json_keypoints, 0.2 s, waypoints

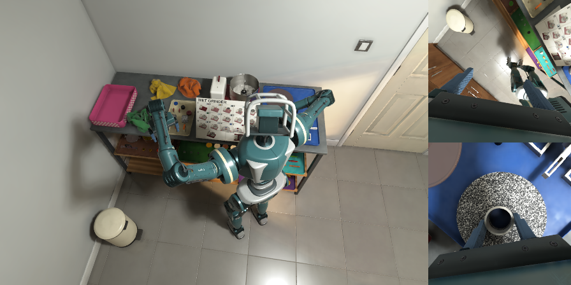R 310 -376 38, 8 -30 -95, -95 -30 1, 58. L 295 393 518, 0 0 -100, 0 -100 0, 110. Base. Camera -458 485 1578, 48 -22 -85, -48 -88 -4
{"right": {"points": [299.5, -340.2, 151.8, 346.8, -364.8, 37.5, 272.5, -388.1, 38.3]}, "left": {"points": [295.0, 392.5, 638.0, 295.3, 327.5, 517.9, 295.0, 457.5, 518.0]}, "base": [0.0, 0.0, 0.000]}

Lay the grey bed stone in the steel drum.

{"right": {"points": [310.3, -346.4, 188.6, 354.1, -372.3, 74.7, 289.8, -393.7, 75.0]}, "left": {"points": [294.2, 393.0, 638.3, 294.6, 328.0, 518.2, 294.3, 458.0, 518.3]}, "base": [0.1, 0.2, 0.000]}
